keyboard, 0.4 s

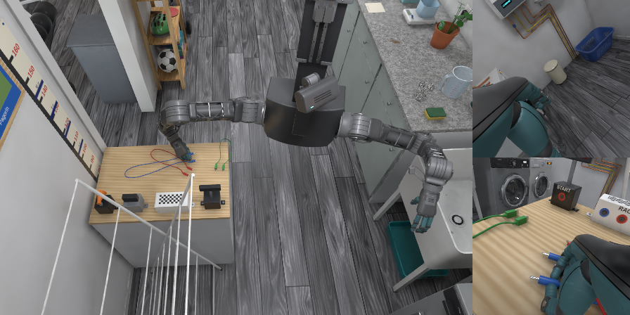R -293 1529 1033, 35 93 12, 29 1 -96, 1, tips 18 35 105, 19 57 107, 6 43 73, -10 41 65. L 672 1239 536, 0 100 0, 22 0 98, 96, tips 15 12 123, 21 -106 124, 4 -106 125, -13 -107 122. Base. Camera 1524, -2 83 55, 100 2 0

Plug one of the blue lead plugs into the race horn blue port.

R> a1 r7 x1 thumb 1 7 -3 index 1 -7 -3 middle 0 0 -2 ring 0 0 -2
